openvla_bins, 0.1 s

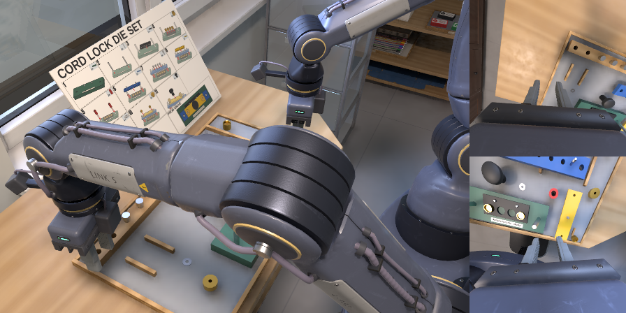R 129 -40 935, 0 74 67, 18 -66 73, 35. L -210 151 698, 0 74 67, 25 -65 72, 32. Base. Camera 740, 0 -74 -67

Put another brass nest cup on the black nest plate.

141 126 146 129 102 106 81 128 128 128 128 128 128 74 128 128 128
